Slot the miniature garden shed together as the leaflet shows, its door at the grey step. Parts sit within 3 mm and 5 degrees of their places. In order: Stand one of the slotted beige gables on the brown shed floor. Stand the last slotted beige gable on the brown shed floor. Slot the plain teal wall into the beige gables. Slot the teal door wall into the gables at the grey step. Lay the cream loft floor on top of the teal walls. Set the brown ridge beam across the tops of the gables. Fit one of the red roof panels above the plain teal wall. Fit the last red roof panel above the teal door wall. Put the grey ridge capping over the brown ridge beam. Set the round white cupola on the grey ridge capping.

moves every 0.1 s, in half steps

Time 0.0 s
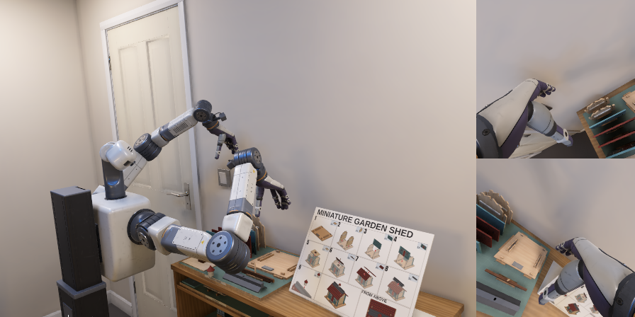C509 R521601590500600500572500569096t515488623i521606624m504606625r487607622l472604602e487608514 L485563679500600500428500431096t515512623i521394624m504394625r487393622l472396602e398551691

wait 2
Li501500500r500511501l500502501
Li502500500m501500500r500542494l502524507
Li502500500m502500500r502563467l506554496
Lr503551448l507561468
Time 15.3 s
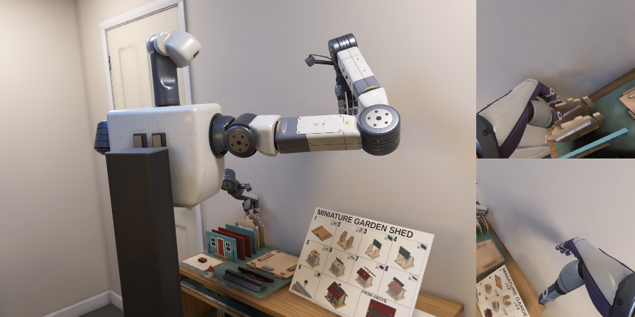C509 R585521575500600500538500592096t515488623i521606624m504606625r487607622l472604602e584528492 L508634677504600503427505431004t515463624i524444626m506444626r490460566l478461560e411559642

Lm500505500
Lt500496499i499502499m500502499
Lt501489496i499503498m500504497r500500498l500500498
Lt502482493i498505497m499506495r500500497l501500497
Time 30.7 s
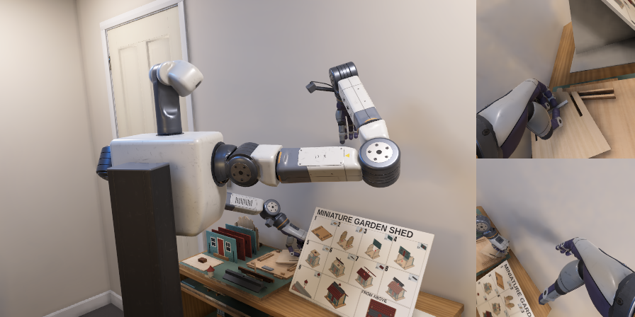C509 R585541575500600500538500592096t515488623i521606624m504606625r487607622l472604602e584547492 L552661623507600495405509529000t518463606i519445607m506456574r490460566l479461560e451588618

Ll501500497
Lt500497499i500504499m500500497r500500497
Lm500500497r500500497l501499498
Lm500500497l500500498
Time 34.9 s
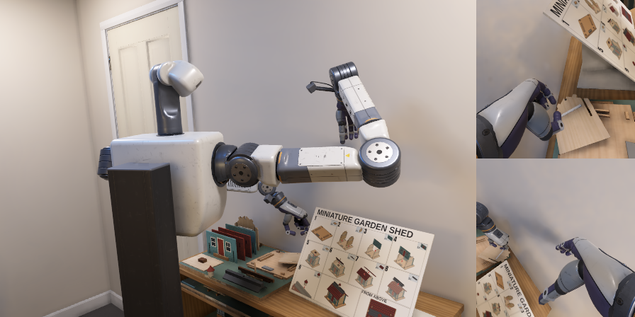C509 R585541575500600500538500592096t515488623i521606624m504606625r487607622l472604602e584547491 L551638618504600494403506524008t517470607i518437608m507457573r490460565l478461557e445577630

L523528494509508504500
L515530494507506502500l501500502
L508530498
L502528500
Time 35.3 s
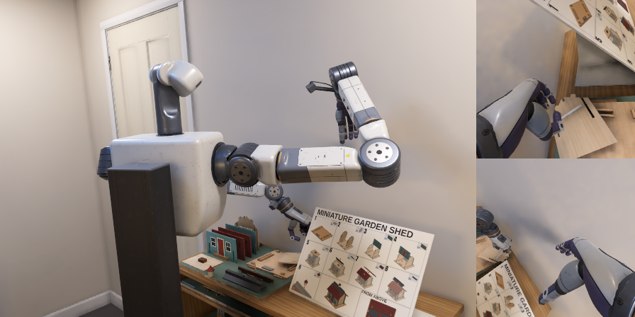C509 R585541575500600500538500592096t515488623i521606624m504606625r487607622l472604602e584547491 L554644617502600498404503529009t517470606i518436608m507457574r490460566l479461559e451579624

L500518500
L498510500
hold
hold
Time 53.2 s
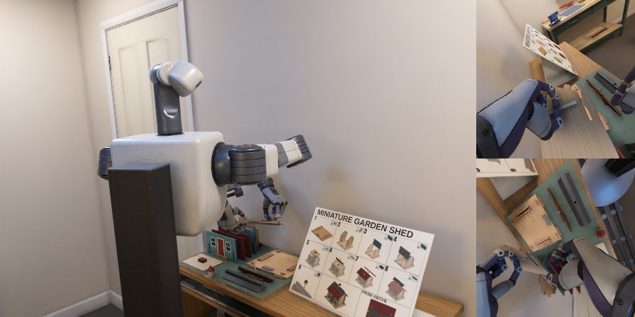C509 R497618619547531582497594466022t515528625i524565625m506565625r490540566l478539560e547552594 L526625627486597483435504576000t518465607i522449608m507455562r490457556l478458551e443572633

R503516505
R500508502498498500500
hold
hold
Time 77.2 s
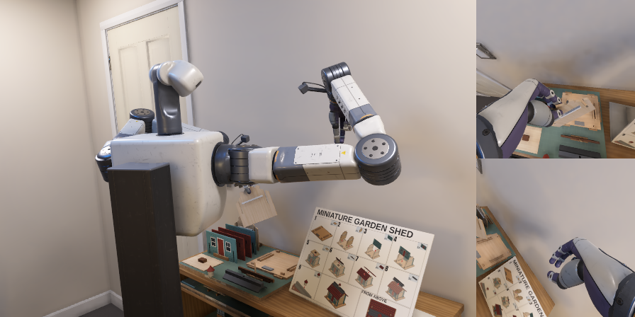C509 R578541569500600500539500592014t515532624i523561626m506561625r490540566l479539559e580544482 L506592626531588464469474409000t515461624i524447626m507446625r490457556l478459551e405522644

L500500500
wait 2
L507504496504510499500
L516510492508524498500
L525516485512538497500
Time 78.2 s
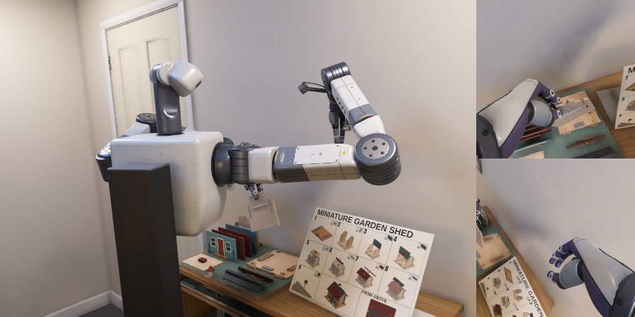C509 R578541569500600500539500592014t515532624i523561626m506561625r490540566l479539559e580544482 L514597621518592465431487429000t515461624i524447626m507446625r490457556l478459551e410526645

L536520479515552494500e531510499
L536520479515552494500
L536520479515554494500
L536522479517554496500
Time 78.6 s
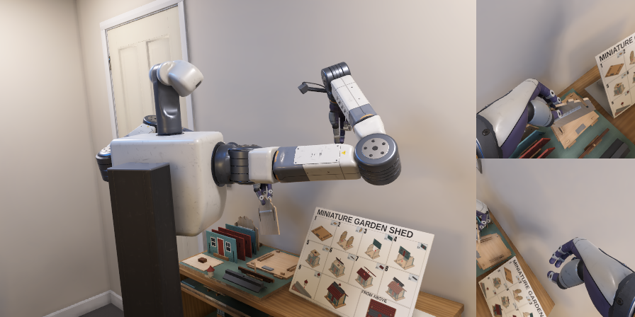C509 R578541569500600500539500592014t515532624i523561626m506561625r490540566l479539559e580544482 L520601617511594469411495454000t515461624i524447626m507446625r490457556l478459551e417529645

L535522477517554496500
L536520479517554494500
L536520479515554494500
L536522479515554494500
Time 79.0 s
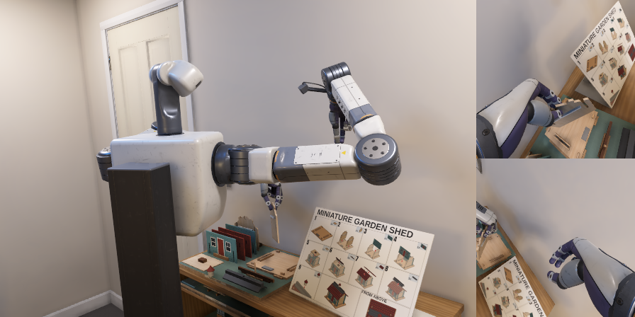C509 R578541569500600500539500592014t515532624i523561626m506561625r490540566l479539559e580544482 L527606612503598478400502494000t515461624i524447626m507446625r490457556l478459551e424535644

L535522477517554496500
L535522477517554496500
L535520477517554494500e544548487
L533520477517554494500
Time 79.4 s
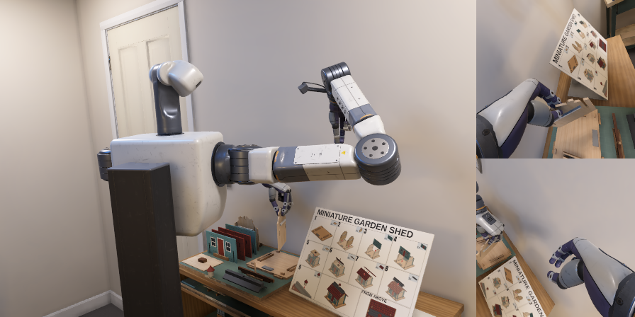C509 R578541569500600500539500592014t515532624i523561626m506561625r490540566l479539559e580544482 L534610608501599488405504530000t515461624i524447626m507446625r490457556l478459551e433545642

L533522477517554494500t502483494i498511496m499506498
L533530477516552496500e547568474
Re500500502 L532538480516550496500e546578470
L525552484514540497500e535582468
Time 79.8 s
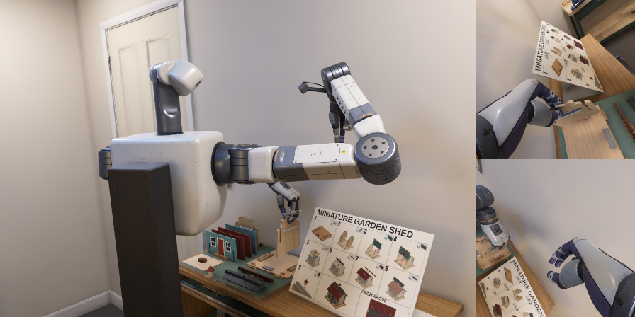C509 R578541569500600500539500592014t515532624i523561626m506561625r490540566l479539559e580543482 L540615605501600497419503558000t515461624i525448626m506445626r490457556l478459551e442558637

L517560487510530498500e532562471
L511554493506518499500
L503540497
L500522500
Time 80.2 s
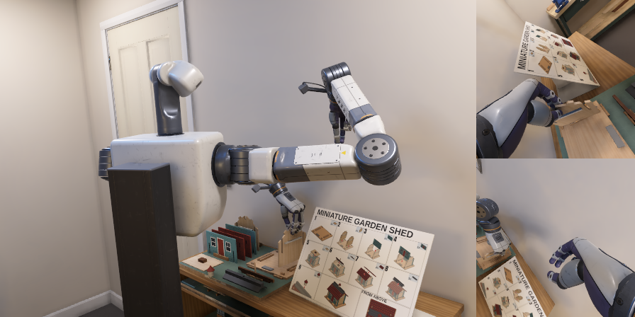C509 R578541569500600500539500592014t515532624i523561626m506561625r490540566l479539559e580544482 L543626603502600502428501570000t515461624i525448626m506445626r490457556l478459551e446567632

Lt504482493i497509496m499508496
hold
hold
hold
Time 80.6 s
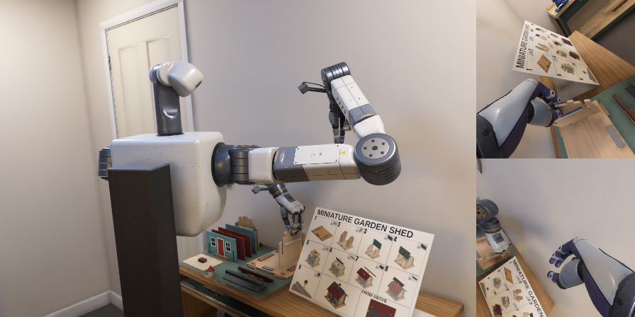C509 R578541569500600500539500592014t515532624i523561626m506561625r490540566l479539559e580544482 L543627603503600502428501569000t515461624i525447626m506445626r490457556l478459551e446568632

L500494500500494492500
L498492500498486484500
L496496499498486482500
L496504499499490488500e473518509
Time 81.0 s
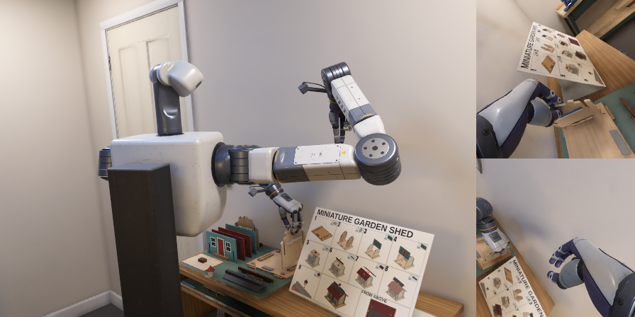C509 R578541569500600500539500592014t515532624i523561626m506561625r490540566l479539559e580544482 L543626603512599501424508564000t515461624i525447626m505445626r490457556l478459551e442569635

L500504500499494494500
L502502500
hold
Li496510495
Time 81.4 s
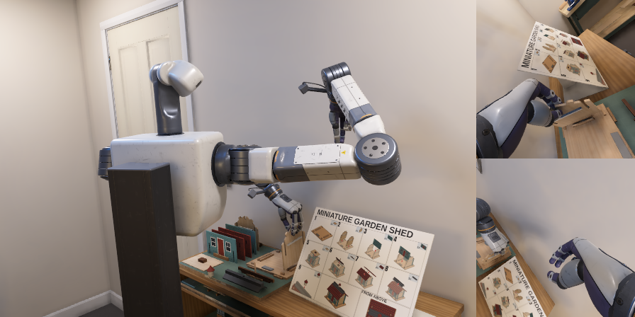C509 R578541569500600500539500592014t515532624i523561626m506561625r490540566l479539559e580544482 L543626603513599501422509562000t515461624i525447626m505445626r490457556l478459551e440571635

hold
hold
hold
L500498500
hold
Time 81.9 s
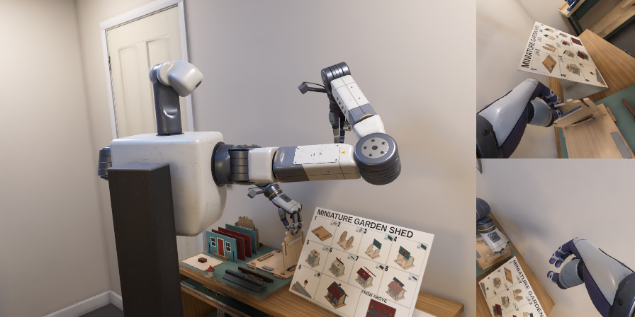C509 R578541569500600500539500592014t515532624i523561626m506561625r490540566l479539559e580544482 L543626603513599501423509562000t515461624i523447625m505445626r490457556l478459551e440571635

hold
hold
L498502500502504500500
L500506500504508499500
L500508500504510499500
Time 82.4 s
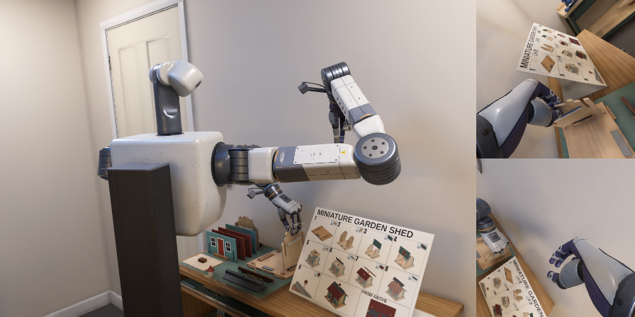C509 R578541569500600500539500592014t515532624i523561626m506561625r490540566l479539559e580544482 L543627603513599502425509565000t515461624i523447625m505445626r490457556l478459551e440571635

L500508498504510499500
L500506498
hold
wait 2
L500500500
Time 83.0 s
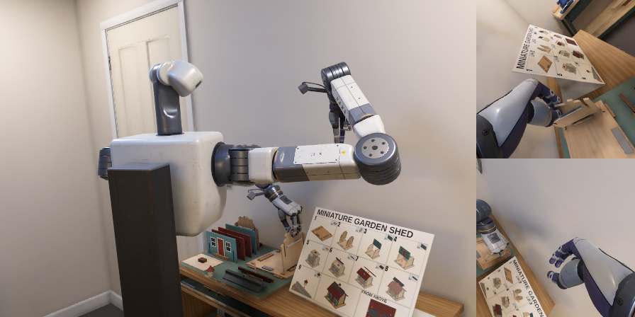C509 R578541569500600500539500592014t515532624i523561626m506561625r490540566l479539559e580544482 L543628603514599503427508568000t515461624i523447625m505445626r490457556l478459551e441572634

L500504500
L500508500
L500510500
L500508498t503483493i498511496
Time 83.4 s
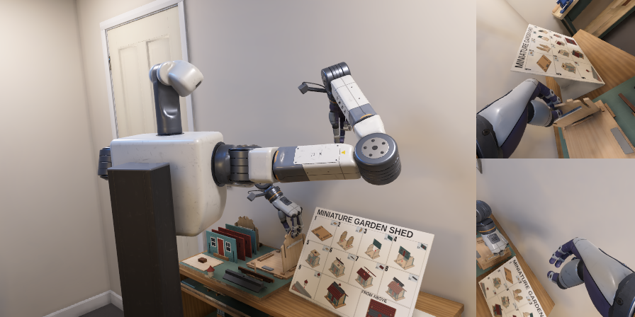C509 R578541569500600500539500592014t515532624i523561626m506561625r490540566l479539559e580544482 L543629603514599503427508568000t515461624i523447625m505445626r490457556l478459551e441573634

L497506497
L498504499499500502500
L500504502497500503500
L505504505495500503500
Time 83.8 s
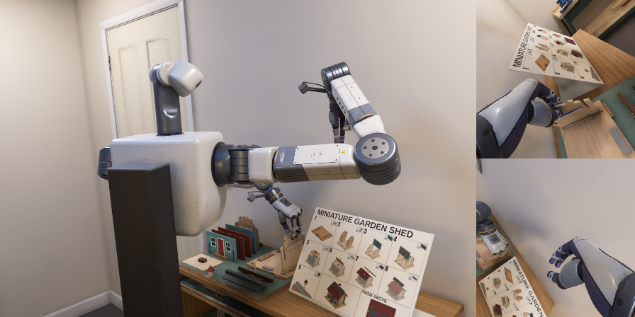C509 R578541569500600500539500592014t515532624i523561626m506561625r490540566l479539559e580544482 L542630603513599502427508568000t515461624i524447626m505445626r490457556l478459551e441573634

L505504505495500503500
L505504505497500505500
L505504505497500505500t503483494m500508496
L505504505497500503500
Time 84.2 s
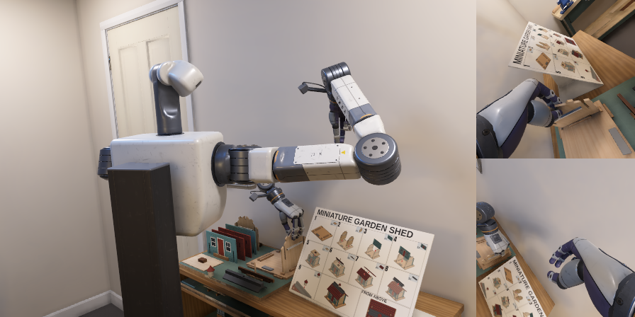C509 R578541569500600500539500592014t515532624i523561626m506561625r490540566l479539559e580544482 L543631604510600499427508568000t515461624i524447626m506445625r490457556l478459551e443574632

L505504505
L503504503
hold
L500502500500500502500
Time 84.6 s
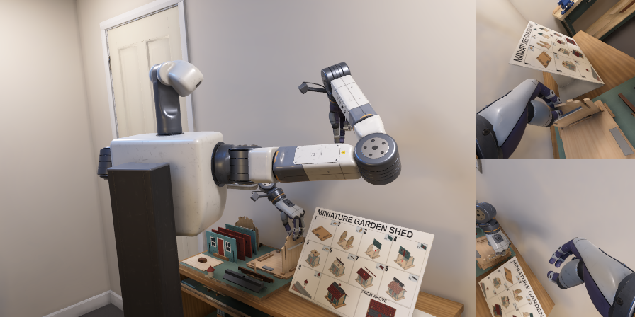C509 R578541569500600500539500592014t515532624i523561626m506561625r490540566l479539559e580544482 L544632604509600498427508567000t515461624i524447626m506445625r490457556l478459551e444575631

hold
hold
Lt502487496i498508497m500506497
Lt501496499i499503499m500502499
Lt500501500i500499500m500499500
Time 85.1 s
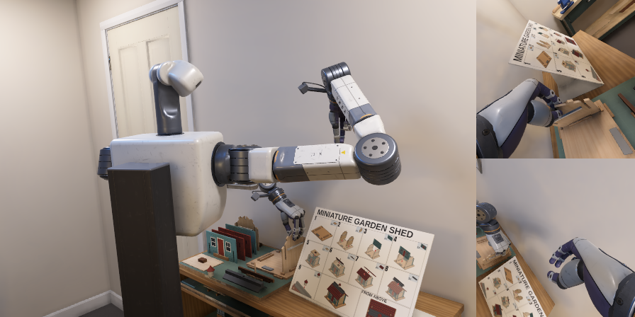C509 R578541569500600500539500592014t515532624i523561626m506561625r490540566l479539559e580544482 L544632604508600498427507567001t515462625i524447626m506445625r490457556l478459551e444575631

Lt500503500i500497500m500497500
Lt500504500i500495500m500495500
hold
Lt500501500i500496500m500498500r500501502l500501501
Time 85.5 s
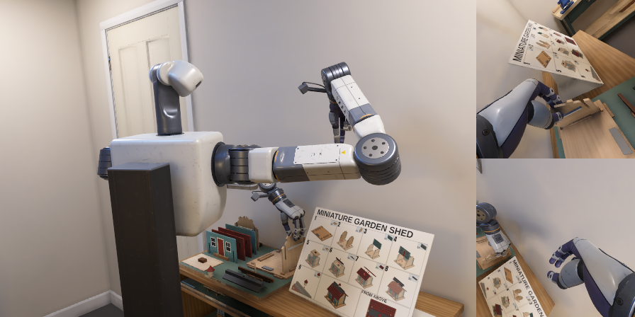C509 R578541569500600500539500592014t515532624i523561626m506561625r490540566l479539559e580544482 L544632604508600498427507568010t514466625i524442626m506440625r490457556l478459551e444575631

Lr500503503l501503503
Lr500502506l501502505
Lr500501504
Li499500500r500500503
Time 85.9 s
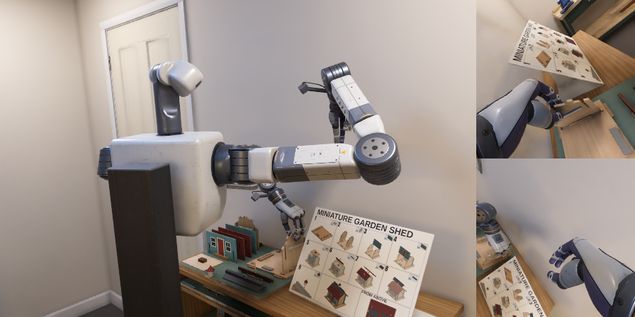C509 R578541569500600500539500592014t515532624i523561626m506561625r490540566l479539559e580544482 L544632604508600498427507568011t514466625i524440626m506440625r490460562l479461556e444575631

Lr500500502l500499503
Lr500500502
Lr500500502l500500503
L500490500r500500502
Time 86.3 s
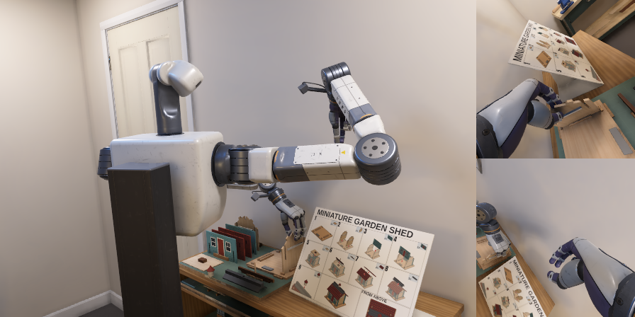C509 R578541569500600500539500592014t515532624i523561626m506561625r490540566l479539559e580544482 L544632604508600498427507568011t514466625i523440626m506440625r490460564l478461559e444575631

L500470500r500500502
L500448502
L500436500r500500501e497464513
L492432510498494500500e486458520
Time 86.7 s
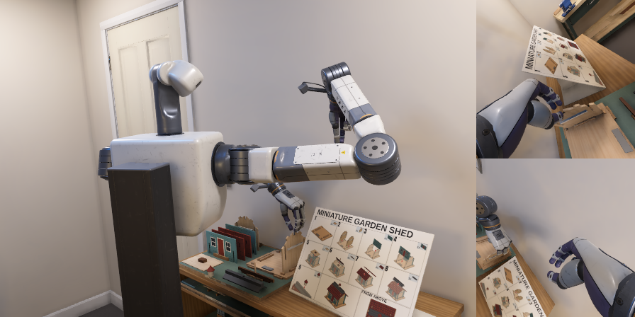C509 R578541569500600500539500592014t515532624i523561626m506561625r490540566l479539559e580543482 L544623604508600498427507568011t514466625i523440626m506440625r490460566l478461559e444570633

L477432532498478500500e463450534
L458444562498460500500
L437472586498444500500
L426496601498432500500
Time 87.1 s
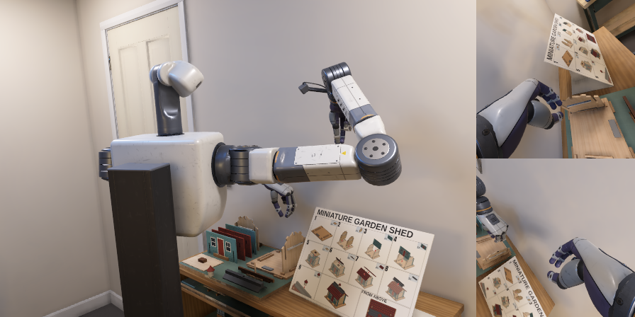C509 R578541569499600500539500592014t515532624i523561626m506561625r490540566l479539559e580544482 L537613615508600499413508548010t514466625i523440626m506440625r490460566l478461559e432561641

L424506608498426500500
L426508607496428501500e409468525
L426508607496428501500
L426508607497426503500
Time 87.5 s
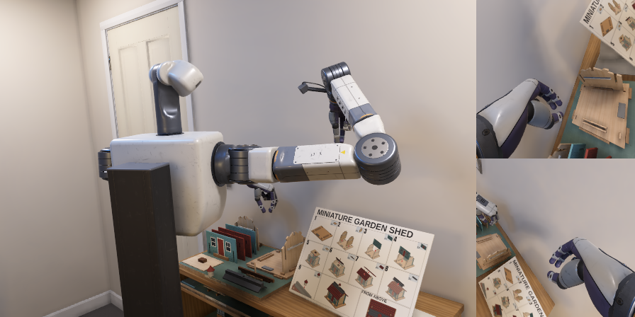C509 R578541569500600500539500592014t515532624i523561626m506561625r490540566l479539559e580543482 L520614639508600502400508494010t514466625i523440626m506440625r490460566l478461559e414556647

L424508608497426503500
L427508605498428500500
L431512602498430500500
L438518590499438502500e465512499
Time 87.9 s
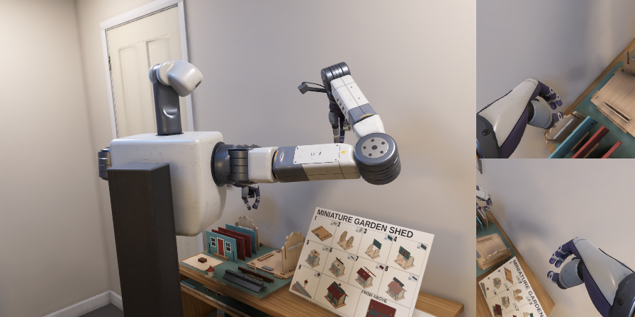C509 R578541569500600500539500592014t515532624i523561626m506561625r490540566l479539559e580543482 L506616660506600503415506448010t514466625i523440626m506440625r490460566l478461559e401557648

L449528575499448502500e481512499
L466536552499464502500
L482538527500480500500
L492530510
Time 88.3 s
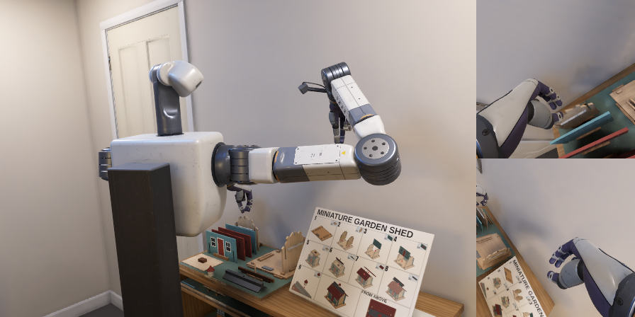C509 R578541569500600500539500592014t515532624i523561626m506561625r490540566l479539559e580544482 L500623669504600503428506431010t514466625i523440626m506440625r490460566l478461559e398560648

hold
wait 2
L502500500
hold
L500512500t501502500i500499500m500499500
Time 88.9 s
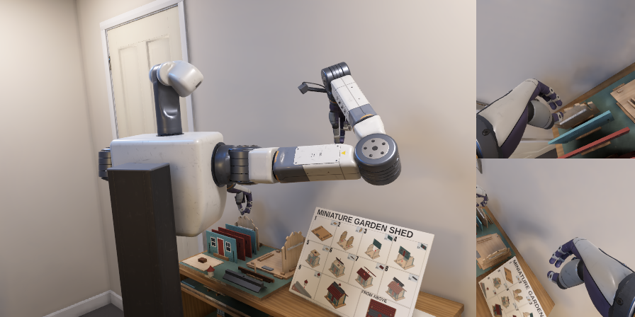C509 R578541569500600500539500592014t515532624i523561626m506561625r490540566l479539559e580544482 L500624670504600504428506431010t514466625i523440626m506440625r490460566l478461559e398561647

L500534500
L500552500
L500550500
L500534500
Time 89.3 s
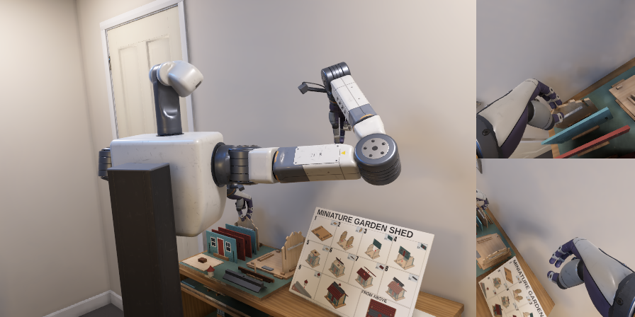C509 R578541569500600500539500592014t515532624i523561626m506561625r490540566l479539559e580544482 L500631670504600504428506431013t515467625i523440626m506439625r490460566l478461559e399566647

L500516500
hold
hold
Lt500494500i500505500m500505500
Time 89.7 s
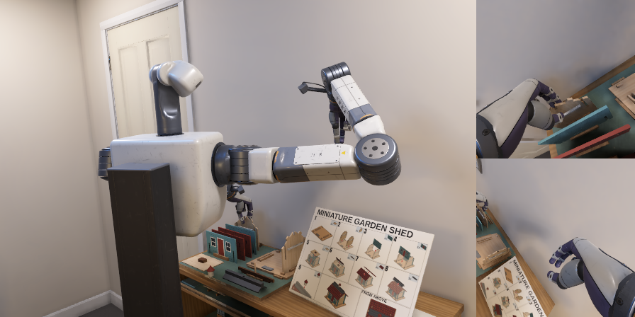C509 R578541569500600500539500592014t515532624i523561626m506561625r490540566l479539559e580544482 L500634670504600504428506431013t515467625i523440626m506439625r490460566l478461559e399567646

hold
Lt500494500i500506500m500505500
Lt500494500i500506500m500506500
Lt500499500m500506500
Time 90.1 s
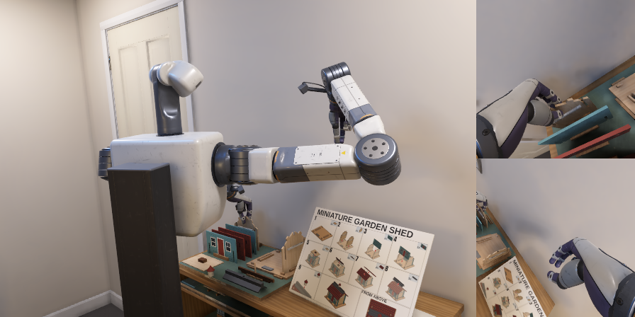C509 R578541569500600500539500592014t515532624i523561626m506561625r490540566l479539559e580544482 L500634670504600504428506431003t515462625i524445626m506445626r490460566l478461559e399567646

Lt500493497i499503498m500502498
Lt501486494i498505497m500504496r500500497l501500498
Lt502479491i498507496m499506495
Lt502482493r500500497l501500497
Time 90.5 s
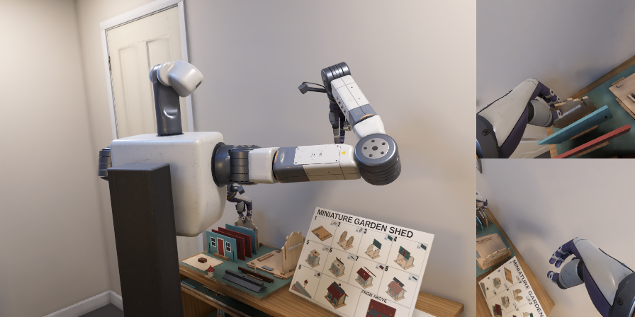C509 R578541569500600500539500592014t515532624i523561626m506561625r490540566l479539559e580544482 L500634670504600504428506431000t515460624i523445626m506445625r490460563l479461558e399567646

Li498509496r500500497
Lt502484494r500500497l501500498
Lr500500497l500500498
hold
Li499509497r500499497l500500498
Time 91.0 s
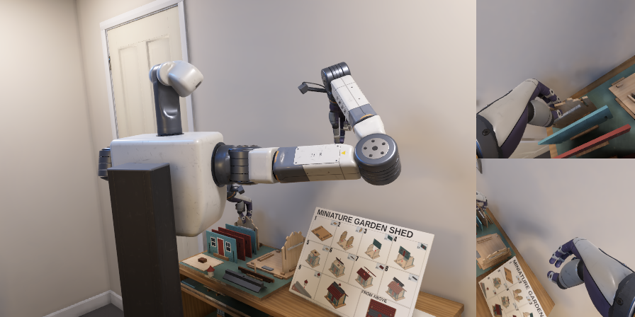C509 R578541569500600500539500592014t515532624i523561626m506561625r490540566l479539559e580544482 L500634670504600504428506431000t515460624i523446625m506445625r490460560l479461555e399567646

L500486500e503484503
L500458500r500499498l500499498
L501420498500504500500
L504388491500512502500r499499498
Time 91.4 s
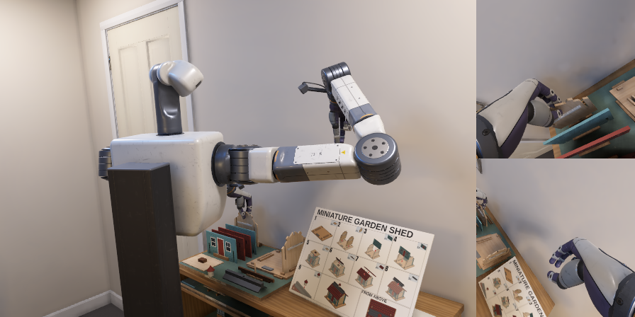C509 R578541569500600500539500592014t515532624i523561626m506561625r490540566l479539559e580543482 L500627669504600504427506432000t515460624i524446626m506445625r491459557l479460552e398563647

L511380477500526502500l500499499
L520400456502548501500e489442505
L525436442502566500500r500498499l500499499e497456503
L528460437502574500500
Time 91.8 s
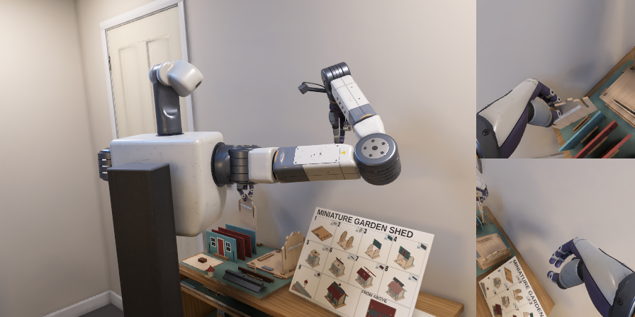C509 R578541569500600500539500592014t515532624i523561626m506561625r490540566l479539559e580544482 L503607662505600504411506455000t515460624i524446626m506445625r490458556l478459551e396551648

L528478437502574500500
L529490435502574500500
L528498437504574499500
L530502437504574499500
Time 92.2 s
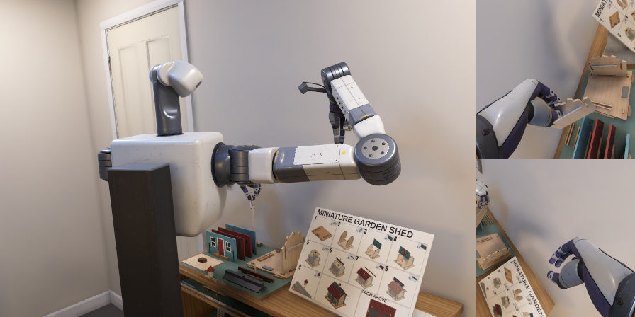C509 R578541569500600500539500592014t515532624i523561626m506561625r490540566l479539559e580544482 L509604649507600503400507504000t515460624i524446626m506445625r490457556l478458551e400552648

L528508437504574501500
L527516435502576501500
L526532440502572500500e558538492
L525556444502566500500
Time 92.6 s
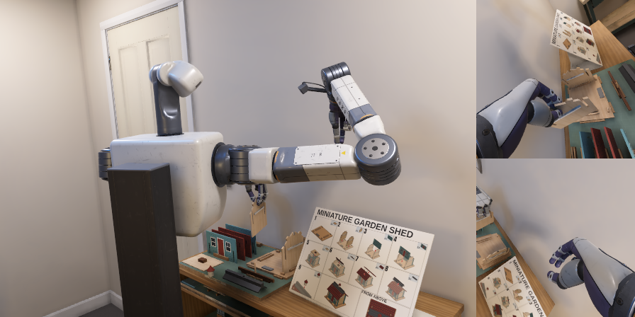C509 R578541569500600500539500592014t515532624i523561626m506561625r490540566l479539559e580544482 L513606638507600502412506547000t515460624i524446626m506445625r490457556l478458551e410559647

L521574453504554499500
L512582472502532500500
L503574489502514500500
L500558498
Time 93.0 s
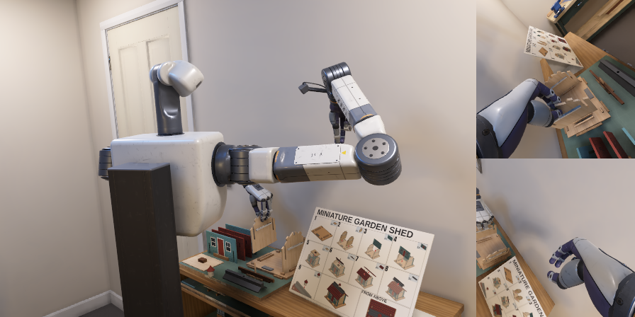C509 R578541569500600500539500592014t515532624i523561626m506561625r490540566l479539559e580544482 L517620630508600501430505572000t515460624i524446626m506445625r490457556l478458551e417569644

L500536500
Li497510496
L500504500
hold
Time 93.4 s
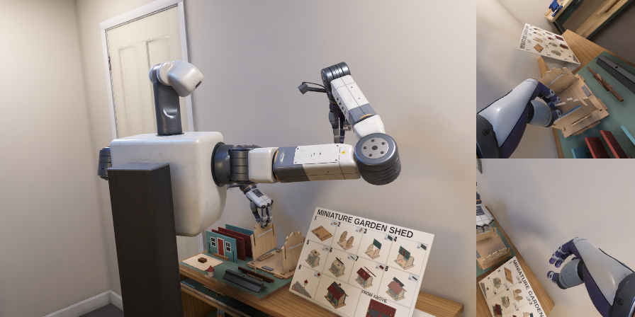C509 R578541569500600500539500592014t515532624i523561626m506561625r490540566l479539559e580544482 L517627630508600501431505572000t515460624i523446626m506445625r490457556l478458551e418571643

hold
L500504500498500499500
L500510500
L500510500498498499500
